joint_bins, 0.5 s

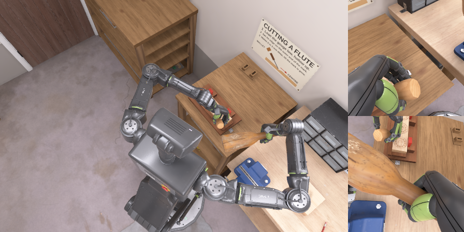R joints 91 66 -79 101 106 -90 -6, 404 -300 1073, -41 -15 -90, 60 70 -39, 0, tips 14 48 120, 21 48 125, 4 44 122, -12 47 122, -27 48 108. L joints 87 26 -96 109 75 -50 66, 400 -71 988, -36 -28 -89, -83 53 17, 28, tips -8 -24 121, 22 -64 124, 5 -70 125, -12 -74 122, -27 -67 109. Torso joints 461. Base. Camera -173 -203 2278, 33 26 -91, 59 -81 -2

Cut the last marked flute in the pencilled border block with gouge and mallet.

131 135 128 131 134 123 121 0 128 128 128 128 128 128 128 128 128 128 128 128 128 128 128 129 127 128 132 124 127 134 29 128 127 127 128 128 128 129 129 127 128 128 128 128 128 128 129 128 128 128
